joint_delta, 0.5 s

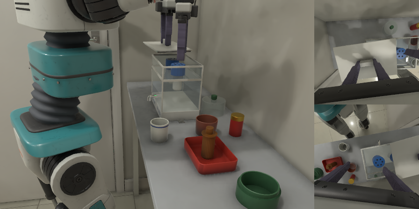R joints 109 31 -97 108 -74 87 121, 408 -94 259, 1 1 -100, 72 70 1, 128. L joints 113 24 -106 85 -69 86 -144, 499 110 269, 0 0 -100, -36 -93 0, 49. Torso joints 390. Base. Camera -216 -767 420, 57 74 -37, 80 -60 2

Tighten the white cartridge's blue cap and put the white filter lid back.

R540742499689516542408500 L487372535490507484572490
